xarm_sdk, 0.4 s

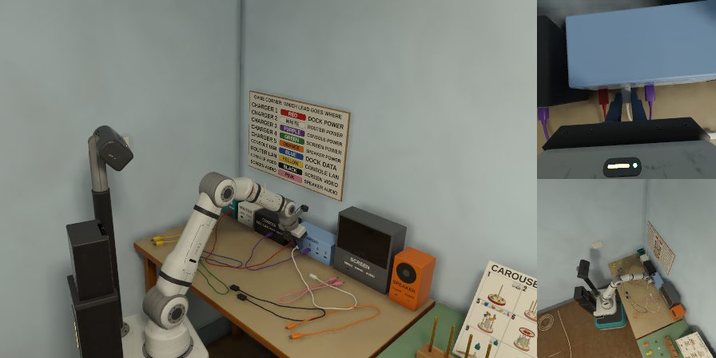R 678 186 44, 41 12 -90, 26 -96 0, 16. Base. Camera -265 -1194 970, 46 81 -36, 87 -49 3
arm.set_servo_cartesian([677.7, 185.9, 44.3, -179.9, -25.5, 15.2])
arm.set_gripper_position(121)
base.move(0.0, 0.0, 0.0)

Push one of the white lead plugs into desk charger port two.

arm.set_servo_cartesian([688.8, 188.3, 44.1, -180.0, -26.2, 15.2])
arm.set_gripper_position(59)
